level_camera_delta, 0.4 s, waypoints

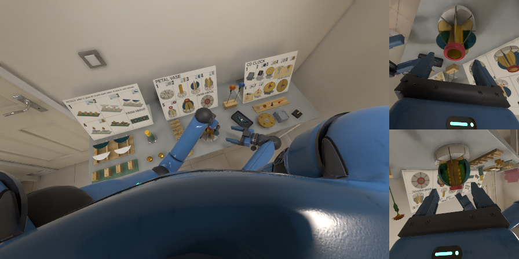R 219 721 317, -81 42 42, -46 0 -89, 77. L 98 683 365, 26 91 32, -77 -1 64, 91. Base. Camera 857, 0 90 43, 100 0 0

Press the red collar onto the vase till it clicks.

R520489489500500500516 L484429482500500500503 B500500500
